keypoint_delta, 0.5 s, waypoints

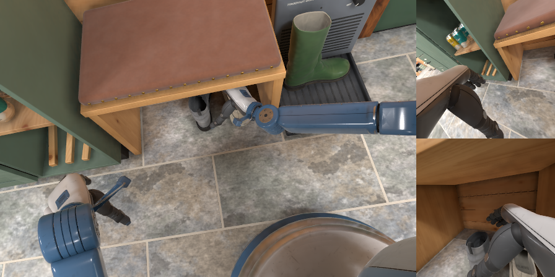R -134 917 522, -75 65 11, -13 -31 94, 136, tips 21 -20 173, 29 153 174, 6 153 176, -18 154 170, -40 151 143. L -385 694 122, 0 100 0, 80 0 -61, 136, tips 21 15 175, 30 -148 177, 6 -149 178, -18 -150 173, -40 -147 146. Camera 1112, -14 92 38, 99 15 0

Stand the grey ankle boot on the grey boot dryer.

R463541516500499499498499498t500504502i500496502m500497501r500496502l500496502 L500500500
